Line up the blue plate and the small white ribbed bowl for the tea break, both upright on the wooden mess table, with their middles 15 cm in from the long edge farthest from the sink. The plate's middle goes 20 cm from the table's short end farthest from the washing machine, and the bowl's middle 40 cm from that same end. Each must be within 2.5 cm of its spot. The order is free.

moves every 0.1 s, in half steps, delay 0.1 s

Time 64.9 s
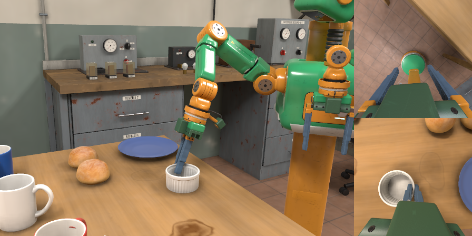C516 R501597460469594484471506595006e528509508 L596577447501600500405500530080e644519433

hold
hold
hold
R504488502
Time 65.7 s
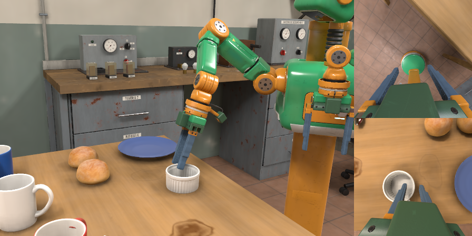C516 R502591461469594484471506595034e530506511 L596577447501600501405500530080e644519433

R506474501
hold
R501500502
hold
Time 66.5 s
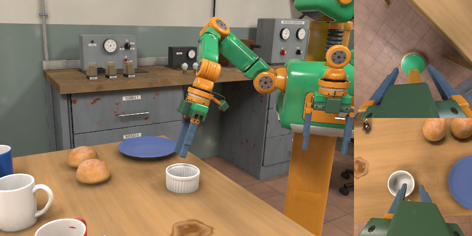C516 R503585461469594484471506595034e531506516 L596577447501600500405500530080e644519433

R507510522473514496500
R506510527470516493500
R505508530468518495500
R503506534468518495500
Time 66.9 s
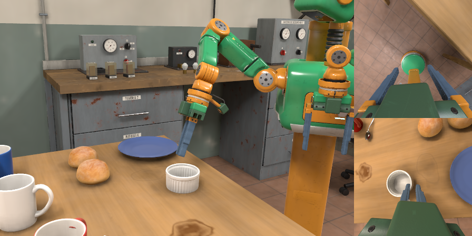C516 R503587466469590470480524595015e533507526 L596577447501600501405500530080e644519433

R501506538470518493500
R498506544470518493500
R497504550470518493500
R498504556468518492500
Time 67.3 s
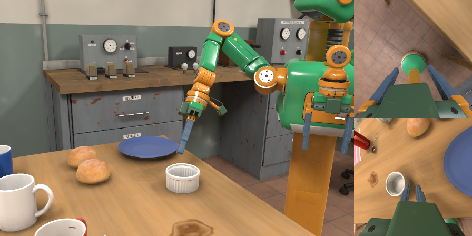C516 R502588474467582453493548588015e540508538 L596577447501600501405500530080e644519433

R492504562470518493500
R490504566471518492500e503460457
R488502577471518492500e487470451
R483498587471518495500e484502486
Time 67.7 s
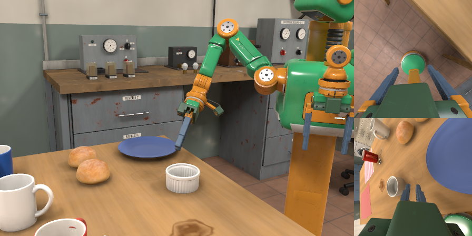C516 R501589486464570439506567574015e545505539 L596577447501600500405500530080e644519433

R484502596471518495500e481528515
R486506604472516494500e480540527
R487508606475514495500
R488510603478514495500
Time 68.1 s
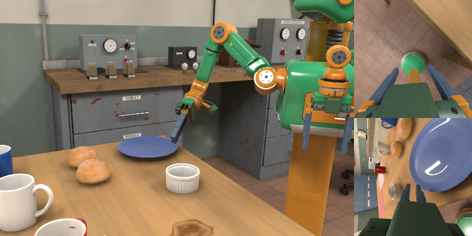C516 R497589507458557430516581556015e542509540 L596577447500600501405500530080e644519433

R488514596483512496500
R489512586486508497500e524562556
R488512574489506498500e553564568
R492514562494506499500e552560555
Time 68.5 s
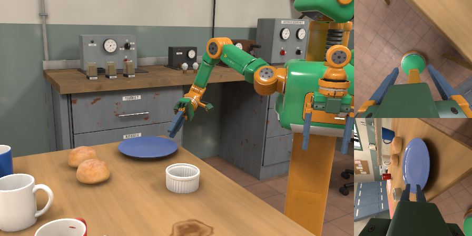C516 R495591527454547425522588542015e542521550 L596577447501600501405500530080e644519433

R494510542499504498500e531542530
R496504519
hold
R497500499501502502500
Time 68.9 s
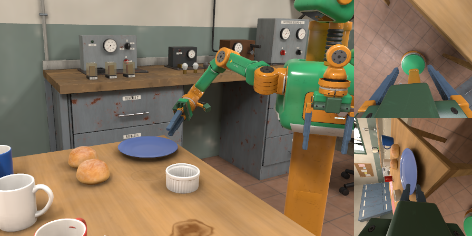C516 R495593537453545424524589538015e550530557 L596577447500600500405500530080e644519433

hold
hold
hold
R484510498501500502500
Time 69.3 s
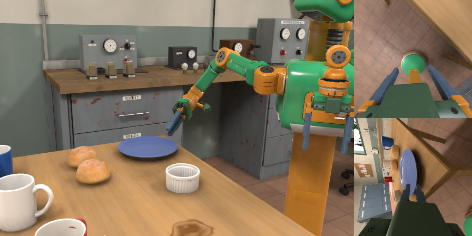C516 R494593537452545425524589538015e550530558 L596577447501600500405500530080e644519433

R469522496502500503500
R468524487502500503500
R479520478502500503500
R486510475
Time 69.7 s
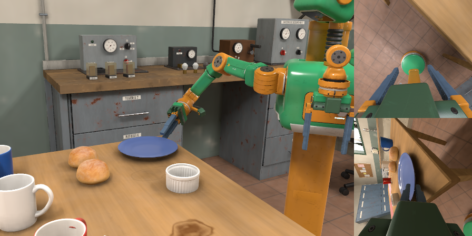C516 R489597535451545425523589539015e547535557 L596577447501600500405500530080e644519433

R491502479
R495500489
hold
hold
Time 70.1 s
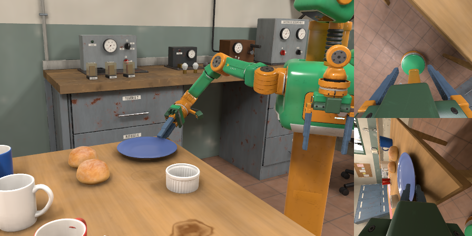C516 R487599532451545425522589539015e546535556 L596577447501600500405500530080e644519433

hold
R502498499498500501485
hold
hold
hold
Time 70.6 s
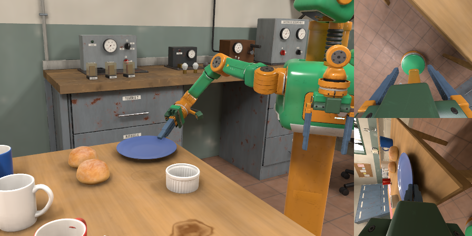C516 R486599532451545425522589539003e546536556 L596577447501600500405500530080e644519433

R503488498
R505470497e512482504
R508454490495500503500e513470501
R511446481492500505500e509462496
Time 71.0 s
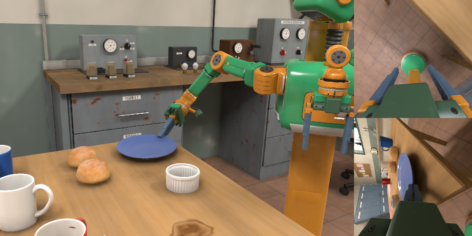C516 R487596531451546426523589540003e547533556 L595577447501600500405501530080e644519433

R510458479492500505500e503470493
R507476488
hold
hold
